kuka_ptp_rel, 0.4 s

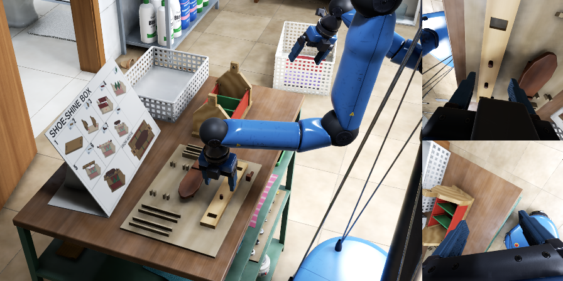R joints -5 -18 134 0 -91 -136, 398 -185 201, 42 4 -91, -56 -78 -29, 94. L joints 37 -1 97 14 -102 68, 371 371 72, 6 -25 -97, 98 22 0, 64. Torso joints 831. Base. Camera -273 1386 1152, 44 -66 -61, -83 -56 1

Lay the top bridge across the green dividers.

R: PTP_REL {A1 -0.23, A2 0.11, A3 -0.08, A4 -0.14, A5 -0.06, A6 0.18}
L: PTP_REL {A1 -1.76, A2 -1.64, A3 1.47, A4 0.18, A5 0.54, A6 1.71}
